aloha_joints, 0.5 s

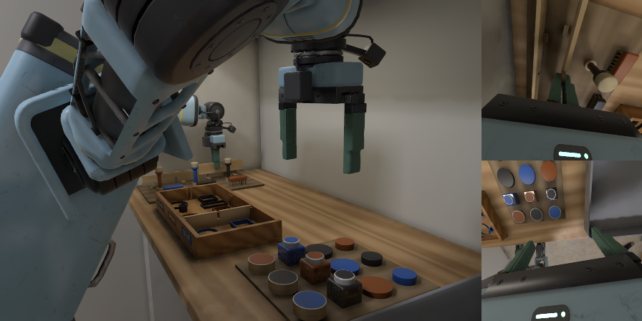R joints 50 114 7 129 124 -96 38, 313 -388 261, 0 0 -100, 0 -100 0, 110. L joints 126 52 -101 59 -84 85 -1, 611 493 65, 0 0 -100, -12 -99 0, 5. Torso joints 352. Base. Camera -34 -759 358, 51 84 -19, 85 -52 -4
[2.192, 0.905, -1.766, 1.022, -1.461, 1.481, -0.014, 0.05, 0.870, 1.981, 0.125, 2.245, 2.172, -1.672, 0.662, 1.00, 0.352, 0.000, 0.000, 0.000]

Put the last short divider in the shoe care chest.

[2.347, 0.993, -1.720, 1.321, -1.461, 1.649, 0.201, 0.00, 0.869, 1.981, 0.125, 2.245, 2.172, -1.672, 0.663, 1.00, 0.352, 0.000, 0.000, 0.000]
